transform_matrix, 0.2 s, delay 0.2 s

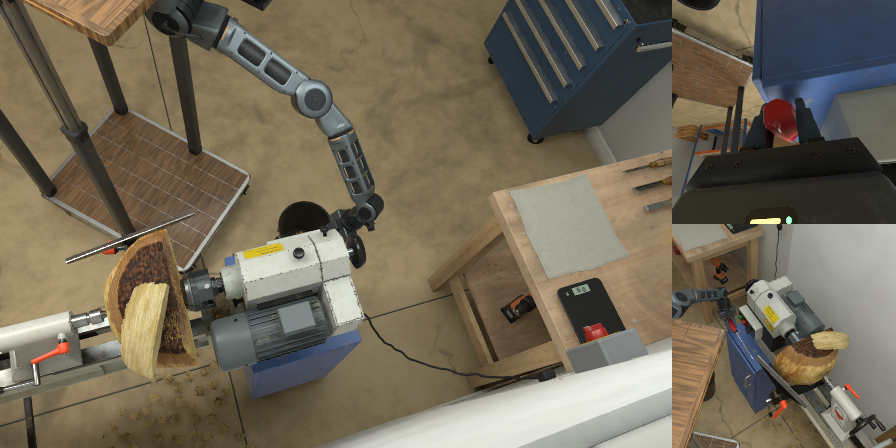R 871 -123 819, -37 -36 -86, 71 -71 -1, 32. Camera 977 -787 2394, -6 42 -91, 88 45 15
matrix: 0.606 0.705 -0.369 0.871 0.608 -0.709 -0.357 -0.123 -0.513 -0.008 -0.858 0.819; gripper: 0.032

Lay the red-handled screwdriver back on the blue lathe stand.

matrix: 0.615 0.704 -0.353 0.868 0.616 -0.710 -0.341 -0.133 -0.491 -0.008 -0.871 0.806; gripper: 0.000
